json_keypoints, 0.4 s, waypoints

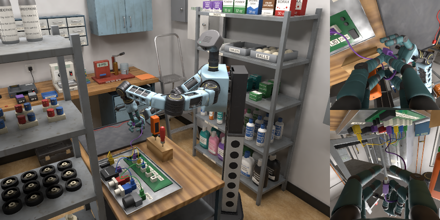R 511 264 146, 1 100 10, -98 -1 17, 17, tips 18 -16 131, 19 17 131, -19 17 131, -19 -17 131. L 495 273 213, -15 -31 -94, 38 -89 24, 0, tips 19 3 132, 19 -7 133, -19 -6 132, -19 5 132. Base. Camera 109 1639 884, 14 -90 -40, -99 -14 -2
{"right": {"points": [510.0, 144.7, 134.6, 529.7, 264.2, 143.2, 493.1, 264.0, 149.7], "thumb": [18.5, -16.0, 131.4], "index": [18.6, 17.3, 131.0], "middle": [-18.6, 17.2, 131.0], "ring": [-18.6, -17.5, 130.9]}, "left": {"points": [513.1, 310.6, 325.2, 499.3, 264.0, 215.0, 491.6, 281.9, 210.2], "thumb": [18.7, 3.4, 132.3], "index": [18.6, -6.9, 133.4], "middle": [-18.6, -5.8, 131.6], "ring": [-18.6, 4.8, 131.9]}, "base": [0.0, 0.0, 0.000]}

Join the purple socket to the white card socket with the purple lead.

{"right": {"points": [510.0, 144.6, 134.6, 521.7, 264.1, 144.6, 501.2, 263.9, 148.2], "thumb": [18.5, -6.2, 131.4], "index": [18.6, 9.5, 131.1], "middle": [-18.6, 10.9, 131.0], "ring": [-18.6, -11.1, 131.0]}, "left": {"points": [513.1, 310.6, 325.2, 499.3, 264.0, 215.1, 491.6, 281.8, 210.3], "thumb": [18.7, -10.5, 125.0], "index": [18.6, 15.8, 121.5], "middle": [-18.6, 12.4, 122.3], "ring": [-18.6, -13.2, 122.4]}, "base": [0.0, -0.1, 0.000]}
